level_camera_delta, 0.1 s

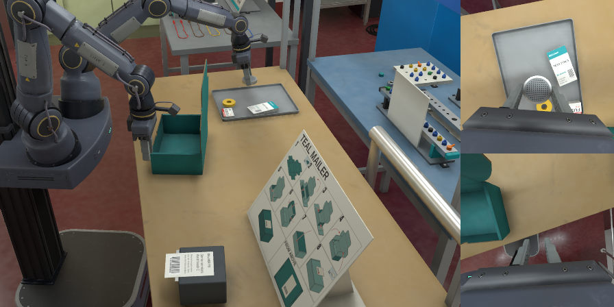R -236 815 1200, 0 100 0, -5 0 -100, 30. L 69 874 1793, 21 98 -1, -5 1 -100, 57. Base. Camera 977, 0 56 83, 100 0 0

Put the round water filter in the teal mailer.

R500500500500500500500 L449468479500500500494 B500500500
